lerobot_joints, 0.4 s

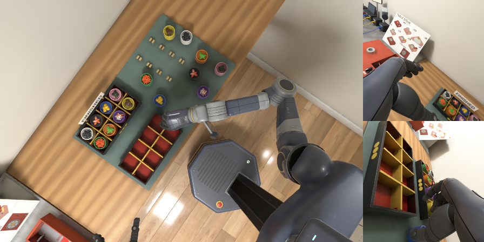R joints 56 58 -81 111 56 -52 -23, 516 -93 96, 48 4 -88, 39 89 25, 40, tips 15 9 125, 15 84 126, 7 43 73, -10 40 65, -21 39 57. L joints 68 102 -32 120 75 -105 123, 435 245 412, 66 -45 -60, -53 -84 4, 96, tips 15 12 123, 21 -106 124, 4 -106 125, -13 -107 122, -28 -104 102. Torso joints 543. Camera 450 -70 1060, 2 -5 -100, -82 -57 1
{"right_j1.pos": 55.5, "right_j2.pos": 58.4, "right_j3.pos": -81.0, "right_j4.pos": 110.9, "right_j5.pos": 55.9, "right_j6.pos": -51.8, "right_j7.pos": -22.5, "right_grip.pos": 42, "right_thumb_x.pos": 15.2, "right_thumb_y.pos": 8.7, "right_thumb_z.pos": 124.5, "right_index_x.pos": 15.3, "right_index_y.pos": 84.5, "right_index_z.pos": 125.7, "right_middle_x.pos": 6.6, "right_middle_y.pos": 43.4, "right_middle_z.pos": 73.4, "right_ring_x.pos": -10.0, "right_ring_y.pos": 40.4, "right_ring_z.pos": 65.3, "right_little_x.pos": -21.3, "right_little_y.pos": 38.8, "right_little_z.pos": 57.1, "left_j1.pos": 67.7, "left_j2.pos": 101.6, "left_j3.pos": -32.3, "left_j4.pos": 120.3, "left_j5.pos": 74.9, "left_j6.pos": -105.4, "left_j7.pos": 122.7, "left_grip.pos": 100, "left_thumb_x.pos": 15.0, "left_thumb_y.pos": 12.0, "left_thumb_z.pos": 123.1, "left_index_x.pos": 21.1, "left_index_y.pos": -105.6, "left_index_z.pos": 124.2, "left_middle_x.pos": 4.0, "left_middle_y.pos": -106.2, "left_middle_z.pos": 125.3, "left_ring_x.pos": -12.6, "left_ring_y.pos": -106.9, "left_ring_z.pos": 121.5, "left_little_x.pos": -28.2, "left_little_y.pos": -104.4, "left_little_z.pos": 102.2, "t1.pos": 543.1}

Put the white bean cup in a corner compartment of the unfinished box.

{"right_j1.pos": 61.9, "right_j2.pos": 56.4, "right_j3.pos": -75.6, "right_j4.pos": 103.6, "right_j5.pos": 66.1, "right_j6.pos": -52.1, "right_j7.pos": -22.2, "right_grip.pos": 41, "right_thumb_x.pos": 15.5, "right_thumb_y.pos": 9.2, "right_thumb_z.pos": 124.6, "right_index_x.pos": 15.3, "right_index_y.pos": 84.7, "right_index_z.pos": 125.7, "right_middle_x.pos": 6.6, "right_middle_y.pos": 43.3, "right_middle_z.pos": 74.0, "right_ring_x.pos": -10.1, "right_ring_y.pos": 40.3, "right_ring_z.pos": 66.0, "right_little_x.pos": -20.6, "right_little_y.pos": 38.8, "right_little_z.pos": 58.3, "left_j1.pos": 67.7, "left_j2.pos": 101.6, "left_j3.pos": -32.3, "left_j4.pos": 120.3, "left_j5.pos": 74.9, "left_j6.pos": -105.4, "left_j7.pos": 122.7, "left_grip.pos": 100, "left_thumb_x.pos": 15.0, "left_thumb_y.pos": 12.0, "left_thumb_z.pos": 123.1, "left_index_x.pos": 21.1, "left_index_y.pos": -105.6, "left_index_z.pos": 124.2, "left_middle_x.pos": 4.0, "left_middle_y.pos": -106.2, "left_middle_z.pos": 125.3, "left_ring_x.pos": -12.6, "left_ring_y.pos": -106.9, "left_ring_z.pos": 121.5, "left_little_x.pos": -28.2, "left_little_y.pos": -104.4, "left_little_z.pos": 102.2, "t1.pos": 543.1}
